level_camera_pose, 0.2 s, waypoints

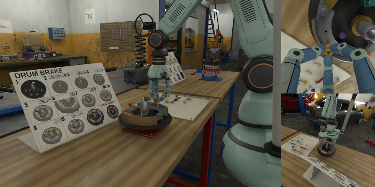R 76 240 848, 0 100 0, -94 0 35, 10, tips 0 -13 146, 11 6 147, -11 7 146. Base. Camera 355, 0 25 97, 100 1 0
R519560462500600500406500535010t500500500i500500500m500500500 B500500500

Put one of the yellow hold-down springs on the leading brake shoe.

R519562462500600501407500536000t500512493i483492490m517492490
